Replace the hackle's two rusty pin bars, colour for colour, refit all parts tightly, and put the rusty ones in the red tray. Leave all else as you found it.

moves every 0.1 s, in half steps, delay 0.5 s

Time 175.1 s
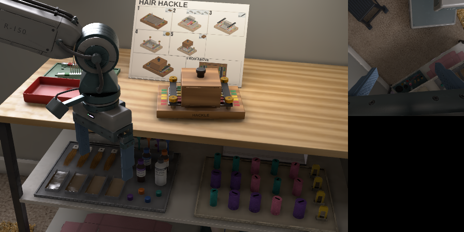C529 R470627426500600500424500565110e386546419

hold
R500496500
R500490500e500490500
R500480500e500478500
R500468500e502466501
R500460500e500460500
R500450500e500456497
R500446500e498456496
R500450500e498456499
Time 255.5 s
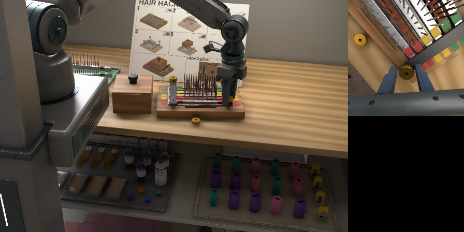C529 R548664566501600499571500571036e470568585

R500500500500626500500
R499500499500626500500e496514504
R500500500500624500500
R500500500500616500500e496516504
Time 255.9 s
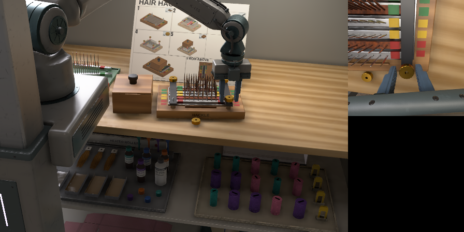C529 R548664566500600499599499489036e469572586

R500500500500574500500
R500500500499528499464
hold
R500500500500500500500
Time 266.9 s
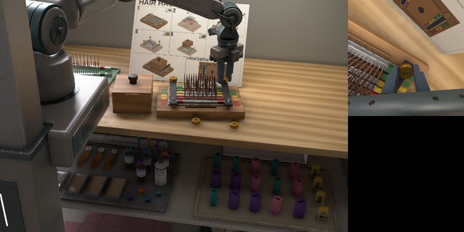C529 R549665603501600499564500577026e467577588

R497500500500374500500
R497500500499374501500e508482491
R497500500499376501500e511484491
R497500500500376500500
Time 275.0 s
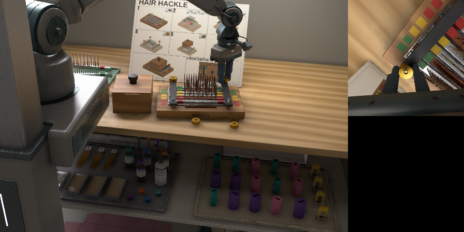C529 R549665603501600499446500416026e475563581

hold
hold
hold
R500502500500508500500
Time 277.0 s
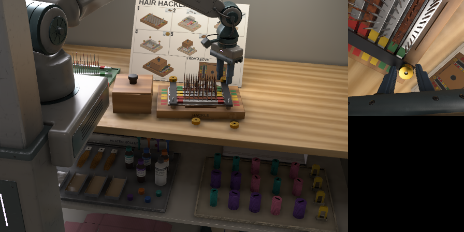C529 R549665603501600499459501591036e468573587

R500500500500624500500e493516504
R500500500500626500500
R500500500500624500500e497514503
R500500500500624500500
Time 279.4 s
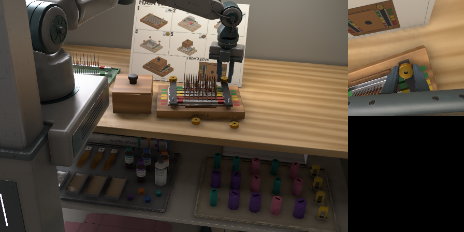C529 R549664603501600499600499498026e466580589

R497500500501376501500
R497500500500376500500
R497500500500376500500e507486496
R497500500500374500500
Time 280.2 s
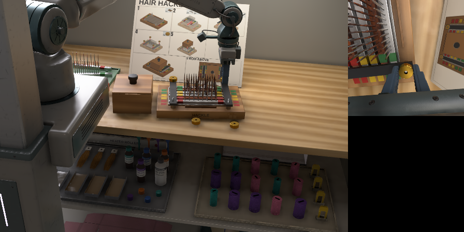C529 R549664604501600499491501600026e468575588

R499500499500376500500
R499500499500376500500e510480490
R499500499500374500500
R499500499500374500500e512484490
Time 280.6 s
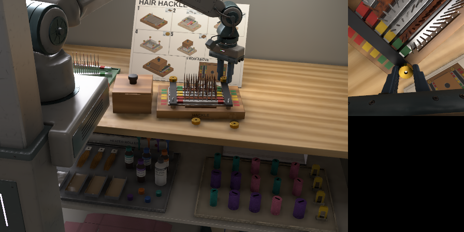C529 R549664604501600499416501554026e469571586

R499500499500376500500
R500500500500384500500
R500500500500426500500
R500500500500472500500
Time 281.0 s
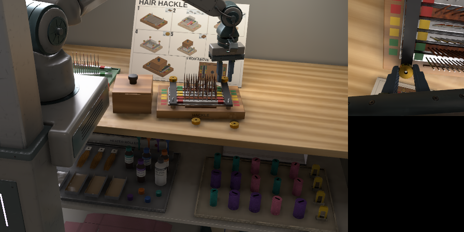C529 R549664604501600499410501457026e472567584

hold
hold
R500500500500500500510
hold
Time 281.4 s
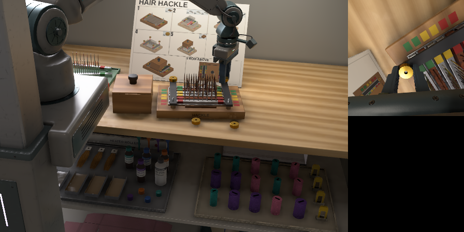C529 R549664603501600499461500408026e474564581

hold
hold
R500498500500526500500
R500500500500574500500e488516513
R500500500500610500500
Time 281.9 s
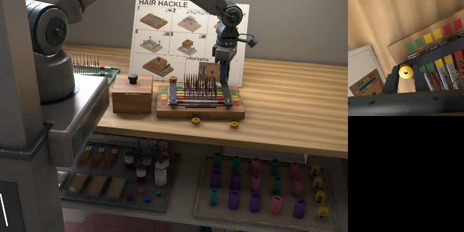C529 R549664603501600499466500406036e475563581

R500502500500622500500
R500500500500624500500e486524515
R499500499500626500500
R499500501500626500500
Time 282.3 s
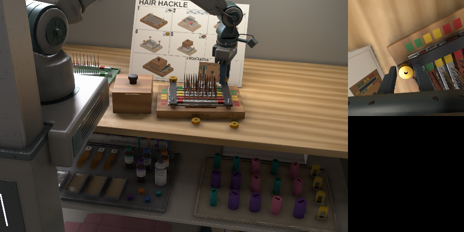C529 R549664603501600499460500408036e475563581

R500500500500624500500e492518509
R501500499500624500500e489526512
R500500500500624500500
R499500499500624500500
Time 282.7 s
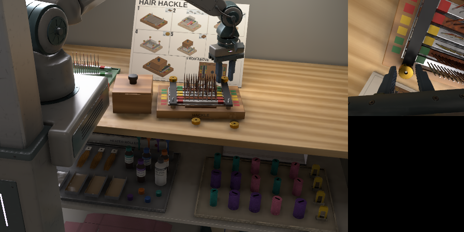C529 R549664603501600499402501479036e471568585

R501500499501624501500e496516504
R500500500500624500500
R499502501500624500500e493520507
R500500500500624500500
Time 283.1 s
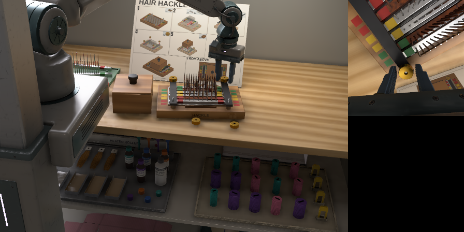C529 R549664604501600499423501564036e468573587

R501500499500626500500e490516505
R500500500500626500500
R500500500500624500500e494512503
R500500500500624500500
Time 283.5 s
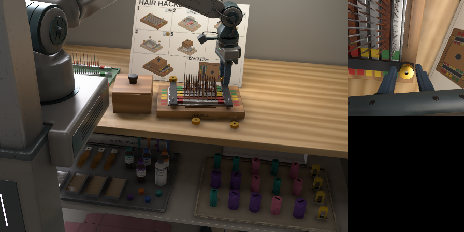C529 R549664603501600499491501600036e467575588

R499500499500624500500e493514504
R500500500500624500500
R500500500500624500500e494514503
R500500500500624500500
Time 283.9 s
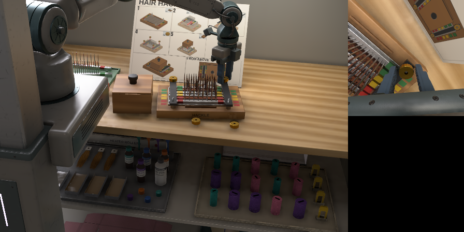C529 R549664604501600499580500560036e466579589

R500500500500624500500e494514503
R500500500500598500500
R500500500500550500500
R500500500500514500464
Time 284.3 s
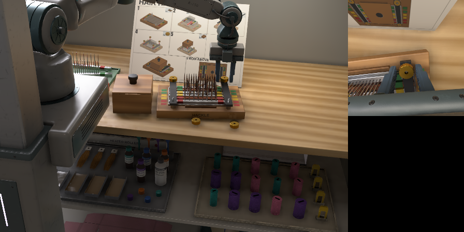C529 R549664604501600499597499475036e465581589

hold
hold
hold
R500500500500474500500
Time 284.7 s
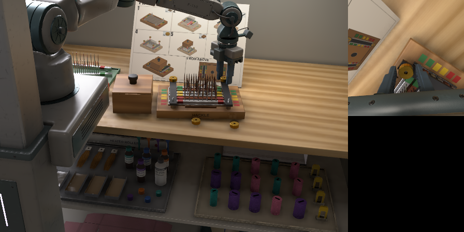C529 R549664604501600500553499415036e464583590

R500500500500426500500
R500500500500390500500e501494499
R500500500500376500500
R500500500500374500500
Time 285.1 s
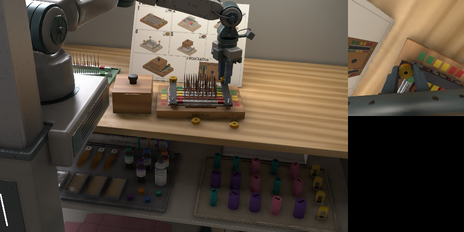C529 R549664604501600500551499414026e464583590

R500500500500376500500e503488497
R500500500500376500500
R500500500500376500500e501494499
R497500500500376500500
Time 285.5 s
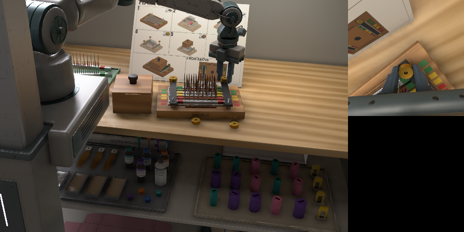C529 R549664603501600499594499465026e465581589

R497500500500374500500
R497500500501374501500e504484496
R497500500501376501500
R499500499500376500500e504484496
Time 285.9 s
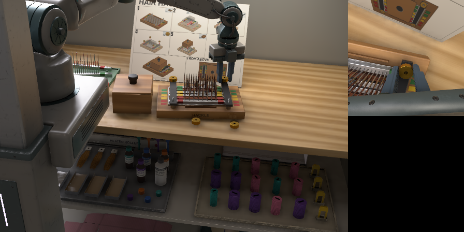C529 R549664603501600499586500552026e466579589

R499500499500376500500
R499500499501376501500e510484493
R499500499501376501500
R499500499500374500500e507482493
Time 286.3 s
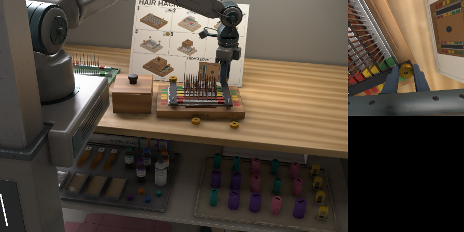C529 R549664604501600499513501599026e467576588

R499500499500374500500
R499500499500376500500e510484493
R499500499500376500500
R499498499500376500500
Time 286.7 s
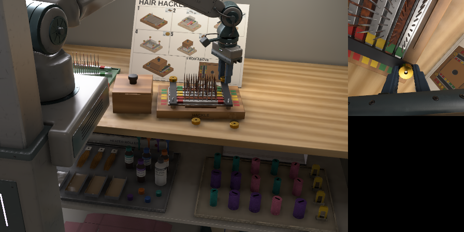C529 R549664604501600499430501572026e469572587

R499498499500376500500e510482490
R499498499500376500500
R499498499500376500500
R500498500500402500500
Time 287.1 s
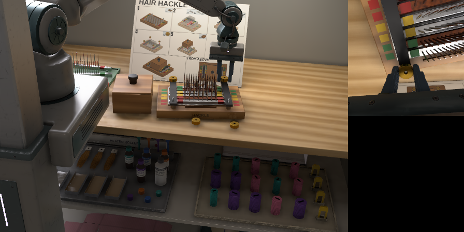C529 R549664604501600500400501501026e470569585

R500498500500450500500
R500498500500486500500
hold
hold
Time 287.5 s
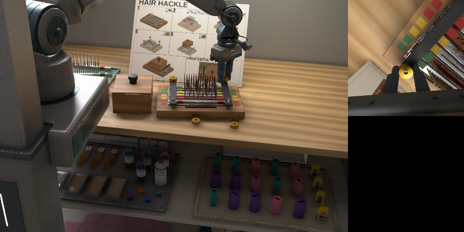C529 R549664603501600500437500422026e473566583

hold
R500498500500500500510
hold
hold
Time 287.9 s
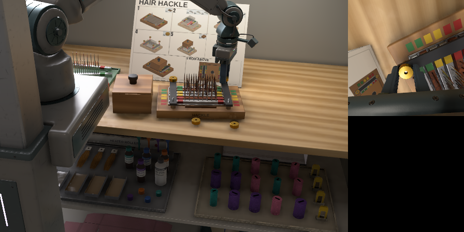C529 R549664603501600499466500406026e475563581

hold
R500500500500508500500
R500500500500550500500e488512510
R500502500500596500500
R499502499500618500500
R500500500500624500500e484522515
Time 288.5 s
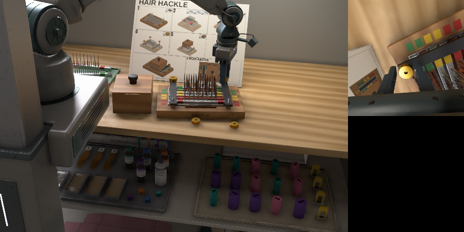C529 R549664603501600499466500406036e475563581

R500500500500624500500
R499502501499624501500
R500500500500624500500e490520510
R500500497500626500500
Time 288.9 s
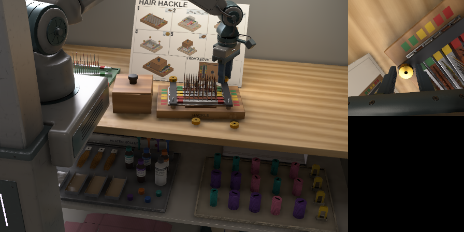C529 R549664603501600500428500431036e473566583

R499500499500624500500e488520510
R500500500500624500500
R500500500500624500500e495522509
R500498500500624500500
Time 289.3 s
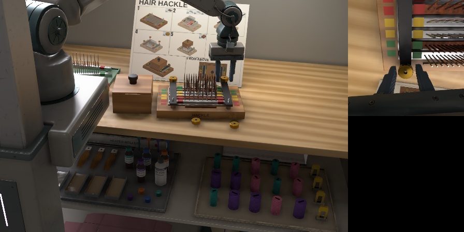C529 R549664604501600499401501513036e470570586

R500500500500624500500
R500500500500626500500e493514504
R501500499500626500500
R499502499500624500500e495520506
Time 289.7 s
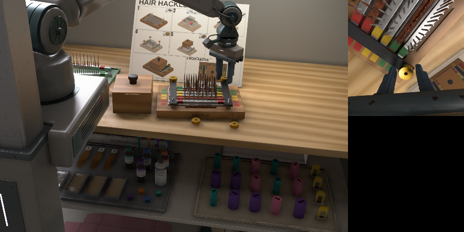C529 R549664604501600499449501586036e468574587

R500500500500624500500
R500500500500624500500e494512503
R500500500500624500500
R500500500500624500500e494514503
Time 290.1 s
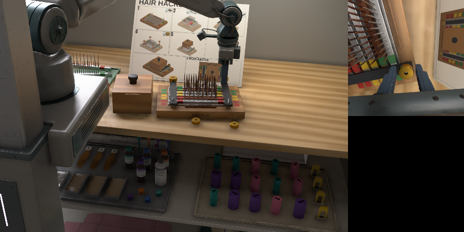C529 R549664604501600499535501593036e466577588

R500498500500624500500
R500500500500624500500e494514503
R500500500500626500500
R500502500500616500500e494514503
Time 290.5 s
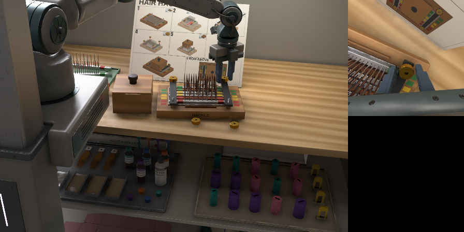C529 R549664603501600499595500531036e466580589

R500500500500574500500
R500500497499530499464
R500500500
hold
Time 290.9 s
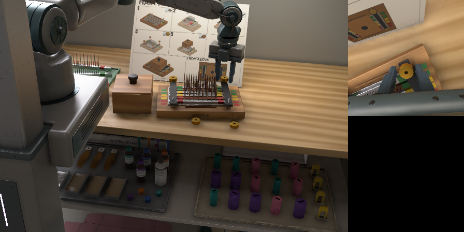C529 R549664603501600499583499445036e465582590

hold
R500500500500490500500
R500498500500450500500
R500498500500406500500
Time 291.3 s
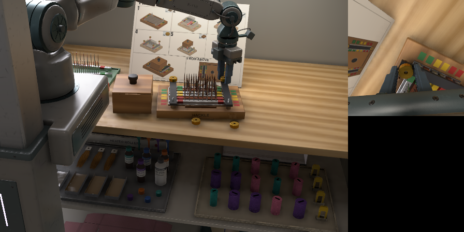C529 R549664604501600499551499414026e464583590

R500498500500384500500e504492498
R500498500500380500500
R500498500500378500500e504494498
R500498500500378500500
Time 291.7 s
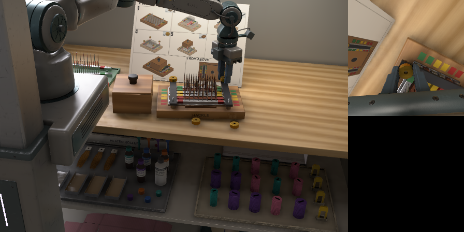C529 R549664604501600499556499417026e464583590

R499498501500378500500
R499498501500378500500e503484497
R499498501500378500500
R497498500500378500500e504490498
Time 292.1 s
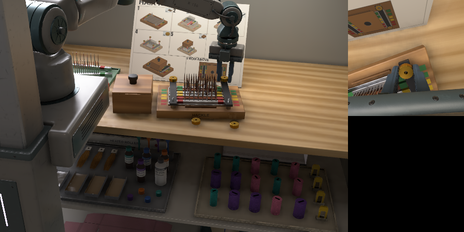C529 R549664603501600499600499496026e465581589

R497496500501378501500
R497496500500378500500e506486497
R497496500500378500500
R497496500500378500500e507484496
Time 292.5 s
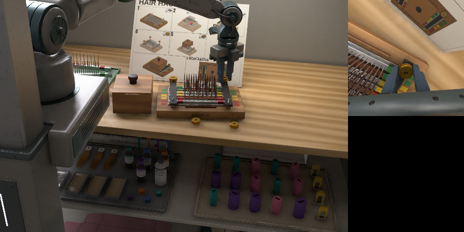C529 R549664603501600499567500574026e466578589

R496496499500378500500
R497496497500378500500e507484496
R497496497499378501500
R497496497499378501500
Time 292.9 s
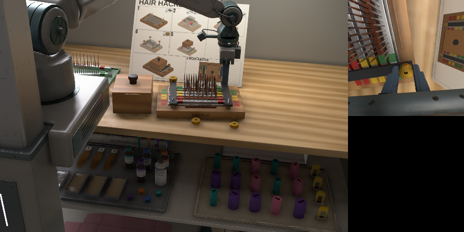C529 R549664604501600499485501599026e467575588

R499496499500378500500e508480491
R499498499500378500500
R499498499500378500500
R499498499500378500500e512482490
